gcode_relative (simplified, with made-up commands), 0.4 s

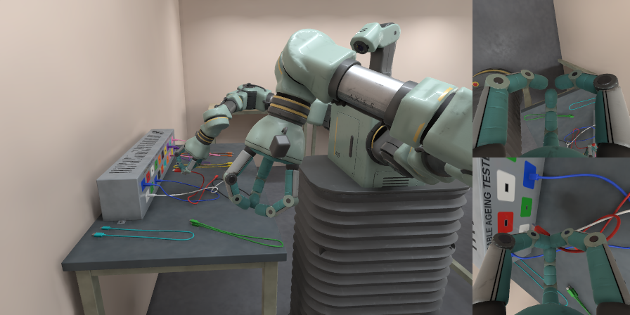R 615 -196 121, 54 -20 -82, -76 29 -58, 0, tips 0 -7 132, 6 1 133, -7 2 132. L 420 410 269, 36 13 -93, 87 32 38, 12, tips 0 14 132, 12 -7 132, -12 -7 133. Base. Camera 459 829 487, -4 -95 -30, -100 4 -2

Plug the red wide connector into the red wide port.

T1 G91 G1 X45.3 Y4.7 Z-9.0 A-0.1 B-0.3 C10.4 S19.3
T2 G91 G1 X0.0 Y0.0 Z0.0 A0.0 B0.0 C0.0 S12.7
